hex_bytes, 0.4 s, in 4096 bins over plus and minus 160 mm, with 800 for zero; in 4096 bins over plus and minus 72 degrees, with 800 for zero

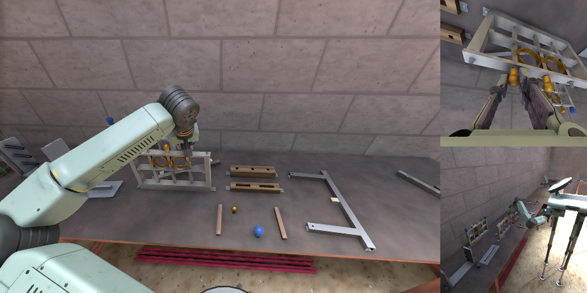R -129 317 462, -15 83 54, -96 1 -28, 21. Base. Head 4 35. Camera 560, 0 56 83, 100 0 0

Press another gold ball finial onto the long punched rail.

7DF7F77B3800800800FFF800800800800800
